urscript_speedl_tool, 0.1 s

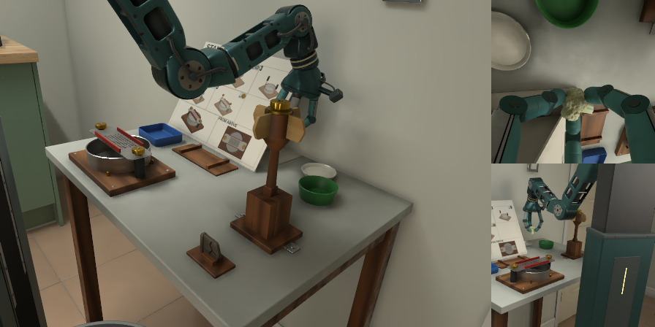R 117 286 814, -22 97 -6, -94 -23 -24, 25, tips 0 -19 153, 20 11 152, -18 10 152. Base. Camera 411, 3 42 91, 100 -7 0

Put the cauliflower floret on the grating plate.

speedl(in_tool([0.000, 0.000, 0.000, 0.00, 0.00, 0.00]), a=5)
rq_move(237)
set_thumb([0.000, 0.000, 0.000])
set_index([0.000, 0.000, 0.000])
set_middle([0.000, 0.000, 0.000])
set_base([-0.246, 0.000, -0.01])
